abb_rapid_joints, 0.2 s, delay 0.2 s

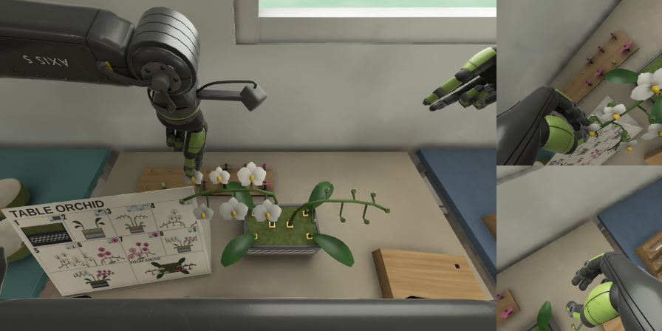R joints 118 75 -92 103 -84 100 -84, 431 -367 435, -2 55 -83, 44 -74 -50, 25, tips 15 27 124, 23 67 125, 6 67 125, -10 40 66, -21 39 60. L joints 117 34 -98 125 -78 93 -96, 322 112 357, -45 20 -87, -89 -2 45, 0, tips 15 -38 124, 24 -53 125, 6 -54 125, -10 -42 61, -22 -40 55. Torso joints 444. Base. Head 0 54. Camera 95 -2 683, 58 0 -81, 0 -100 0
T_ROB_R: MoveAbsJ [118.5,74.7,-92.4,102.7,-84.5,99.9,-83.8], vmax, fine, tool0;
T_ROB_R: g_MoveTo 24.6;
T_ROB_R: Set_thumb [15.2,27.2,124.4];
T_ROB_R: Set_index [23.3,66.8,125.3];
T_ROB_R: Set_middle [6.0,66.7,125.1];
T_ROB_R: Set_ring [-10.1,40.5,66.3];
T_ROB_R: Set_little [-21.3,39.3,59.6];
T_ROB_L: MoveAbsJ [116.7,33.6,-98.0,124.7,-78.5,93.2,-96.4], vmax, fine, tool0;
T_ROB_L: g_MoveTo 0.0;
T_ROB_L: Set_thumb [15.3,-38.3,124.2];
T_ROB_L: Set_index [23.7,-53.0,125.4];
T_ROB_L: Set_middle [6.1,-53.6,125.1];
T_ROB_L: Set_ring [-9.6,-41.7,60.8];
T_ROB_L: Set_little [-21.7,-40.4,55.4];
Set_torso [444.3];
Set_base [0.0,0.0,0.0];
Set_head [0.1,54.3];

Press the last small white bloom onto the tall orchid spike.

T_ROB_R: MoveAbsJ [118.6,74.7,-92.4,102.6,-84.4,100.0,-83.9], vmax, fine, tool0;
T_ROB_R: g_MoveTo 24.7;
T_ROB_R: Set_thumb [15.2,26.8,123.9];
T_ROB_R: Set_index [23.2,67.1,125.3];
T_ROB_R: Set_middle [6.0,65.9,124.9];
T_ROB_R: Set_ring [-10.2,40.6,66.5];
T_ROB_R: Set_little [-21.0,38.8,58.9];
T_ROB_L: MoveAbsJ [116.1,33.9,-99.2,125.5,-79.8,92.2,-95.9], vmax, fine, tool0;
T_ROB_L: Set_thumb [16.0,-41.9,123.2];
T_ROB_L: Set_index [23.5,-50.9,125.4];
T_ROB_L: Set_middle [6.0,-52.2,124.5];
T_ROB_L: Set_ring [-9.8,-41.1,61.5];
T_ROB_L: Set_little [-21.5,-40.4,55.4];
Set_torso [443.4];
Set_base [0.1,0.1,0.0];
